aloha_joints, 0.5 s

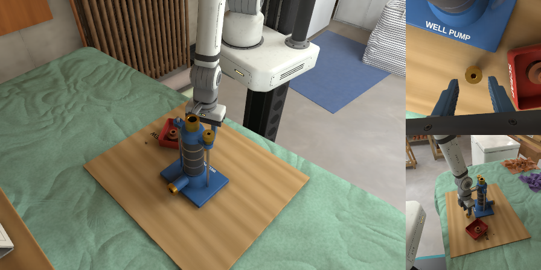R joints -32 40 128 0 13 0, 400 214 868, 0 0 -100, 52 -85 0, 42. Torso joints 591. Camera 814 734 1538, -43 -56 -71, -79 61 0
[-0.562, 0.694, 2.229, 0.007, 0.222, 0.008, 0.38, 0.591]

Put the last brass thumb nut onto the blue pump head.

[-0.561, 0.729, 2.219, 0.008, 0.198, 0.006, 0.38, 0.591]
